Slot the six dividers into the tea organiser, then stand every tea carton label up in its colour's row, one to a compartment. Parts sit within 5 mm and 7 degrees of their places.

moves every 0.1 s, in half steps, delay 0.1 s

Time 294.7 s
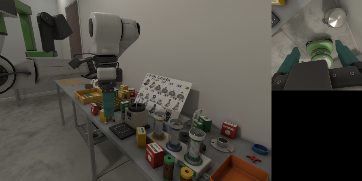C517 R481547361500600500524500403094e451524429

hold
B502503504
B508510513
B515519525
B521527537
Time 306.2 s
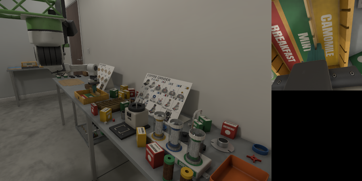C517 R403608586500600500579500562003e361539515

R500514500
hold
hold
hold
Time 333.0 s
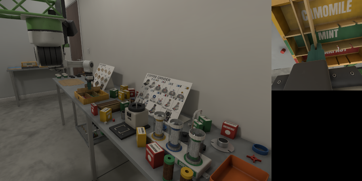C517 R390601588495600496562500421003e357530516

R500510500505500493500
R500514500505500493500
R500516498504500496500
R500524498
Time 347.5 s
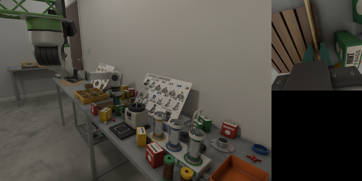C517 R466612510500600500561500421019e383551517

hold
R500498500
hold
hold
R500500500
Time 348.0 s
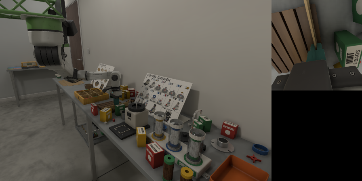C517 R466611510500600500561500421004e383551517

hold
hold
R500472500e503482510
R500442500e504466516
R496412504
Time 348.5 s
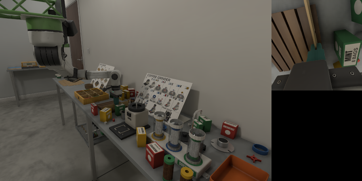C517 R466608510500600500561500421003e383550518

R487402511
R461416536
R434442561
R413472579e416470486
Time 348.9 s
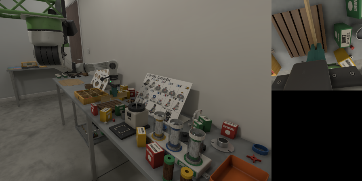C517 R460590515500600500561500421003e380541521

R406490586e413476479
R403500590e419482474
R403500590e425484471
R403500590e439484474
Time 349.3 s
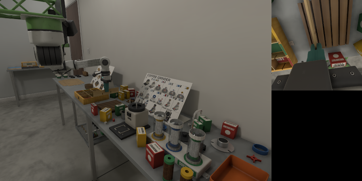C517 R441588534500600500561499421003e362536517

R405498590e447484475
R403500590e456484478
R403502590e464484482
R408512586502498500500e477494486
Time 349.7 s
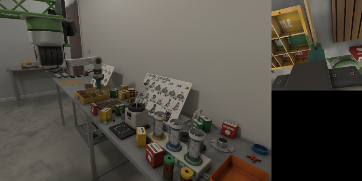C517 R420588553500600500561499421003e350532512

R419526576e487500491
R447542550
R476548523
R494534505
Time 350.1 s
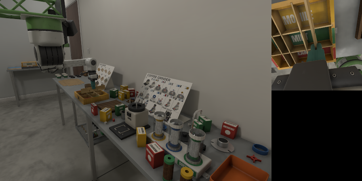C517 R406594567501600500562499421003e347532509

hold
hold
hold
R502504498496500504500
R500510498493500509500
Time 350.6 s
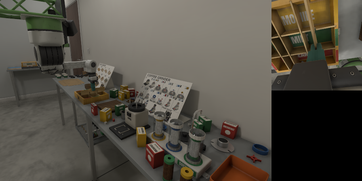C517 R406597567501600500562500421003e347535509

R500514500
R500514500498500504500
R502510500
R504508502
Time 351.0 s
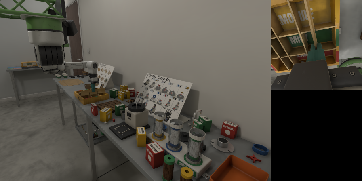C517 R406600567496600497562500421003e350535511

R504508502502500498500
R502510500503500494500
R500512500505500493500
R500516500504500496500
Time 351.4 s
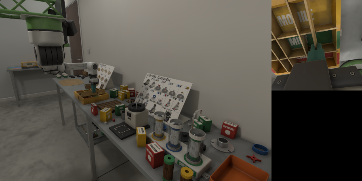C517 R406602567497600498562500421003e350536510

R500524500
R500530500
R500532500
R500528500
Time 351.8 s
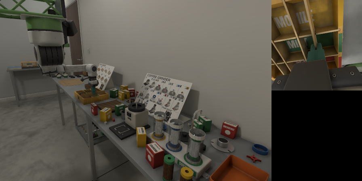C517 R406607567499600500562500421003e349540508

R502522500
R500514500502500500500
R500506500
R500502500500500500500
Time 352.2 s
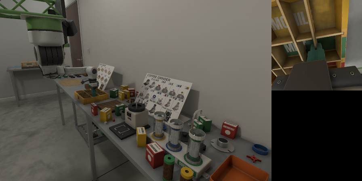C517 R406611567500600500562500421003e350542508

hold
hold
R500502500500500500513
hold
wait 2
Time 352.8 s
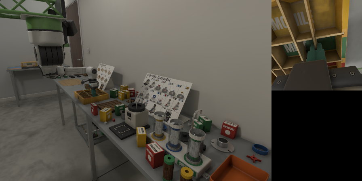C517 R406612567500600500562500421009e350542508

R500498498
hold
hold
hold
R500474500e494480505
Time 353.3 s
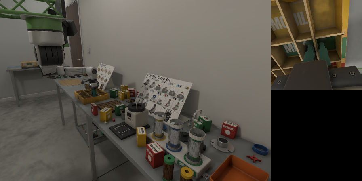C517 R406612567500600500562500421016e350542508

R502446498500502500540e489466507
R508422483500506500540
R520416460500512500540
R535436430500524500540
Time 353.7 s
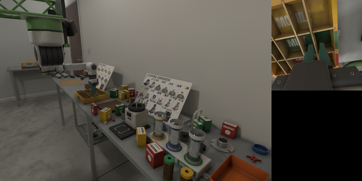C517 R407600565500600500559500420016e347537508

R549466407498532500540e483490492
R557490392498538500540e491500493
R557498386498538500540e498506496
R559500384498538500540e506510501
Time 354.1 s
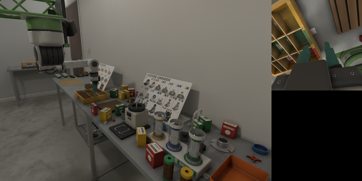C517 R417593545500600501539501408044e344534507

R559502386498540500500e515510509
R559500386500540500500
R559500386500540500500
R561500385498540500500
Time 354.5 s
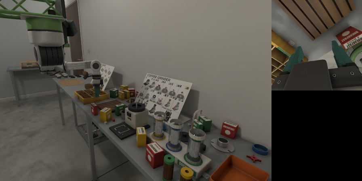C517 R429593521500600501511501401080e347536508

R561500385498538500500
R559500386498538500500e572512535
R557500388498538500500
R557500390498538500500
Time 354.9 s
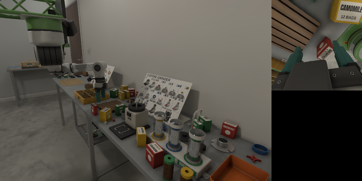C517 R441593496500600500483500401080e359539515

R554500396500536498500
R542500417500528498500
R528500443498520500500e570494519
R515500470e540484514
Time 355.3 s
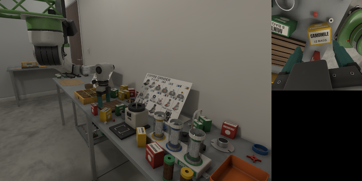C517 R451593477500600500461500408080e380543520

R505498491500504500500e513490507
hold
R500500500
hold
R500508500
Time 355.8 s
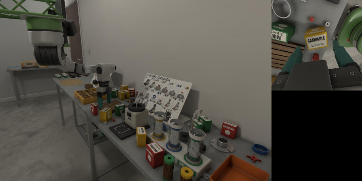C517 R452593474500600500458500409080e385541522

R502524500500498500500
R502538498500496500500
R502544498
R500542500
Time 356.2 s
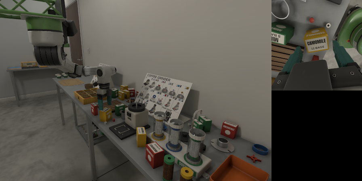C517 R453598474500600500459500409080e385544521

R500536500
R500524500
R500512500
hold
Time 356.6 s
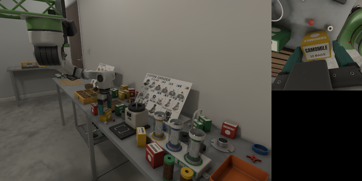C517 R453605474500600500459500409080e383547519

hold
R500498500500500500483
hold
hold
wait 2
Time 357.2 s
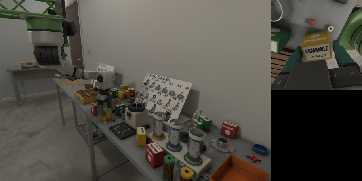C517 R453606474500600500459500409080e383547519

hold
hold
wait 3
R500472500500500500497
R500442500
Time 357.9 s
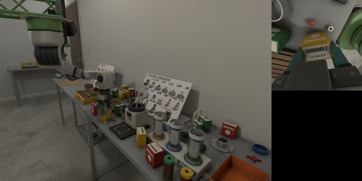C517 R453606474500600500459500409065e383547519

R500414500
R497398506500494500500e515428529
R489402531500474500500e487410527
R482418560500452500500e455428511
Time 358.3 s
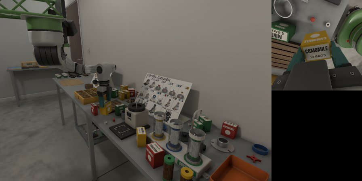C517 R453589475500600500461500408065e386538523

R473452591500430500500e421466490
R469480610500416500500e409494477
R465496616500410500500e413502473
R463500616500408500500e431500473
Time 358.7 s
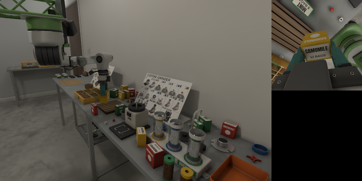C517 R448578492500600500506500400065e372529522

R464500618500408500500
R466500618500410500500
R465500616500410500500
R465500616500410502500e479500490
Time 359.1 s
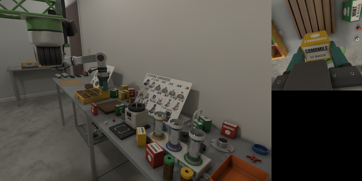C517 R441578517500600499567499426065e359530517

R466500618502408502500e492494497
R466500618502408502500e498494500
R465498616502410500500e504496504
R467498616502410500500e515498509
